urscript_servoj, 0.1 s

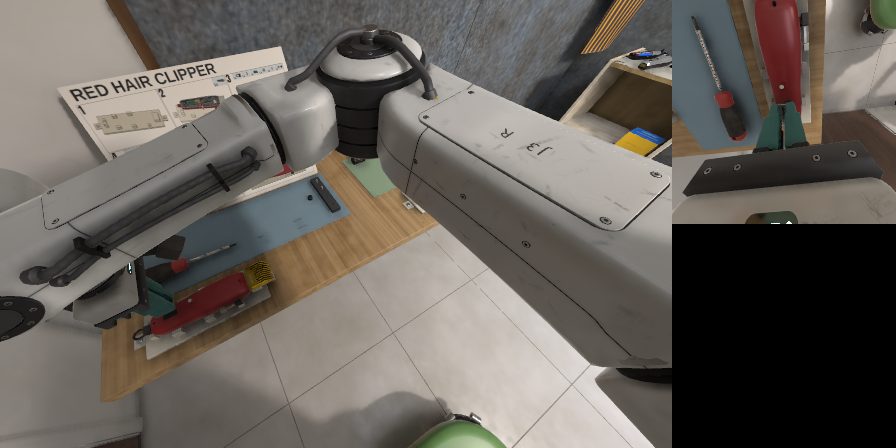R joints 3 90 -97 105 88 -84 8, 736 361 926, 1 0 -100, -100 -7 -1, 10. Torso joints 390. Base. Head -28 54. Camera 506 161 1301, 51 -27 -81, -47 -88 0
servoj([0.0476, 1.5734, -1.6845, 1.8270, 1.5367, -1.4596, 0.1395])
rq_move(229)
set_torso([0.390])
set_base([0.000, 0.000, 0.0000])
set_head([-0.4882, 0.9502])

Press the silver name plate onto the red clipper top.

servoj([0.0380, 1.5452, -1.7032, 1.8326, 1.5030, -1.4498, 0.1996])
rq_move(254)
set_torso([0.391])
set_base([0.000, 0.000, 0.0001])
